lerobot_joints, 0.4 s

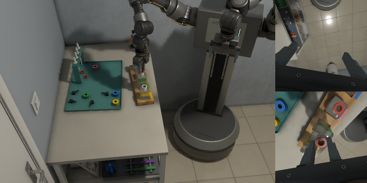R joints -33 134 17 123 -50 17 73, 418 -421 166, 1 0 -100, -97 24 -1, 27. L joints 158 -5 -137 94 -27 64 -162, 456 24 399, 0 0 -100, 0 100 0, 110. Torso joints 742. Base. Camera 1636 48 1289, -65 -27 -71, -35 94 -4
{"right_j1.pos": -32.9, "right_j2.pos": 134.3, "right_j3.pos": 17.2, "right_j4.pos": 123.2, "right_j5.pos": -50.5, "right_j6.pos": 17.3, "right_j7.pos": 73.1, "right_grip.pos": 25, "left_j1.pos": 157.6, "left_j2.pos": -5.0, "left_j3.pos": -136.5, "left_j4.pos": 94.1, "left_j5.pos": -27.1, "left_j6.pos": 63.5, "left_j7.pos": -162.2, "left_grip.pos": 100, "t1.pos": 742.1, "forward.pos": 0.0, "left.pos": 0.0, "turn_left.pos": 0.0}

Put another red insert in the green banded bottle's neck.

{"right_j1.pos": -32.1, "right_j2.pos": 134.6, "right_j3.pos": 17.2, "right_j4.pos": 123.0, "right_j5.pos": -50.9, "right_j6.pos": 18.6, "right_j7.pos": 73.0, "right_grip.pos": 0, "left_j1.pos": 157.6, "left_j2.pos": -5.0, "left_j3.pos": -136.6, "left_j4.pos": 94.0, "left_j5.pos": -27.2, "left_j6.pos": 63.6, "left_j7.pos": -162.3, "left_grip.pos": 100, "t1.pos": 742.2, "forward.pos": 0.0, "left.pos": 0.0, "turn_left.pos": 0.0}
